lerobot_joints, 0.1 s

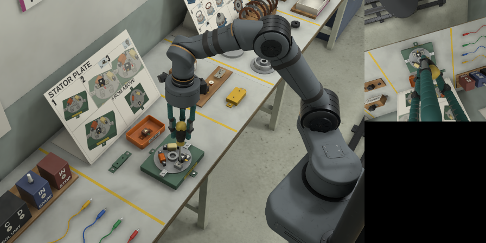R joints 41 -73 29 89 -15 73 153, 498 126 211, -4 7 -100, -59 80 8, 37. Torso joints 771. Base. Camera -127 826 1274, 45 -51 -73, -74 -67 1
{"j1.pos": 40.9, "j2.pos": -73.1, "j3.pos": 28.9, "j4.pos": 88.8, "j5.pos": -15.3, "j6.pos": 73.4, "j7.pos": 152.9, "grip.pos": 29, "t1.pos": 770.8, "forward.pos": 0.0, "left.pos": 0.0, "turn_left.pos": 0.0}

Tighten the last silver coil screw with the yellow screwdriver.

{"j1.pos": 38.1, "j2.pos": -70.3, "j3.pos": 29.7, "j4.pos": 87.4, "j5.pos": -17.2, "j6.pos": 76.4, "j7.pos": 124.8, "grip.pos": 17, "t1.pos": 770.9, "forward.pos": 0.0, "left.pos": 0.0, "turn_left.pos": 0.0}
